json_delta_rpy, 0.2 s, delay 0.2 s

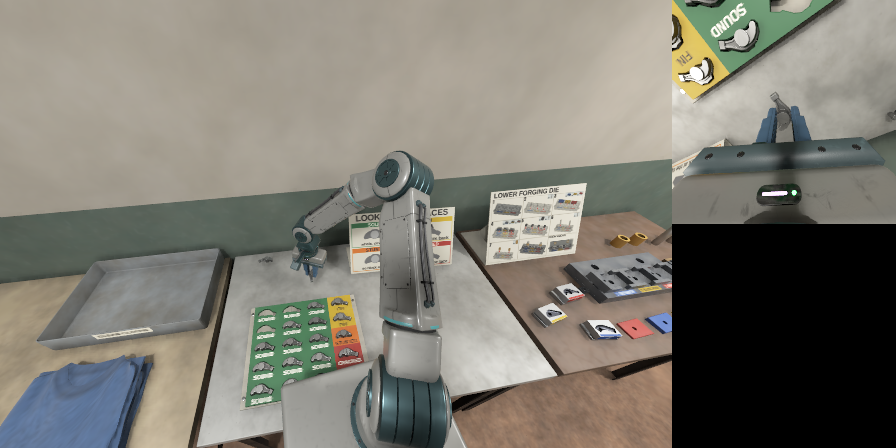R 526 95 60, -1 0 -100, 51 86 -1, 19. Base. Camera 4 130 788, 71 -18 -68, -24 -97 0

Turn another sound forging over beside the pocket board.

{"arm": {"position": {"x": 2.6, "y": 25.1, "z": -1.8}, "rotation": {"roll": 0.0, "pitch": 0.1, "yaw": -7.9}, "grip": 0.00}}
